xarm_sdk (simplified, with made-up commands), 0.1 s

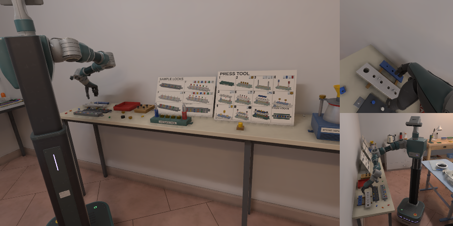R 644 -264 103, -1 0 -100, 70 -71 -1, 72, tips 15 4 124, 24 90 125, 6 90 125, -10 40 66, -22 39 59. Base. Camera -1158 -160 457, 87 -38 -31, -43 -90 -8
arm.set_servo_cartesian([644.3, -264.0, 102.9, -179.7, 0.5, 44.4])
arm.set_gripper_position(634)
arm.move_thumb(15.4, 3.6, 124.1)
arm.move_index(23.6, 90.2, 125.5)
arm.move_middle(5.9, 90.3, 124.8)
arm.move_ring(-9.7, 40.2, 65.9)
arm.move_little(-21.5, 39.4, 59.5)
base.move(0.0, 0.0, 0.0)

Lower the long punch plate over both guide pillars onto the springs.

arm.set_servo_cartesian([658.0, -268.7, 71.2, -180.2, 0.2, 39.8])
arm.move_thumb(15.4, 4.5, 124.1)
arm.move_index(23.6, 90.4, 125.5)
arm.move_middle(5.9, 90.5, 124.8)
arm.move_ring(-9.8, 40.2, 65.9)
arm.move_little(-21.4, 39.5, 59.5)
base.move(-0.2, 0.0, 0.0)
